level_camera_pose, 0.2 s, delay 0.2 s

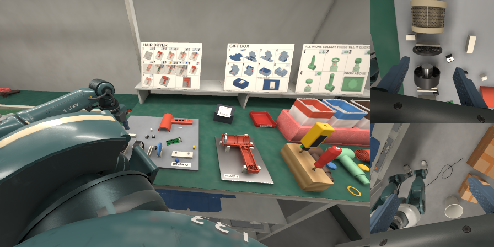R 394 147 -139, 0 100 0, 68 0 -73, 110. L -292 389 413, 0 100 -1, 27 1 96, 70. Base. Head 47 39. Camera 520, 0 63 78, 100 0 0
R598537215500600500568500427110 L427597353500600499527501596070 B500500500 E500500

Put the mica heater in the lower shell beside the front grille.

L411601352499600499511501599073
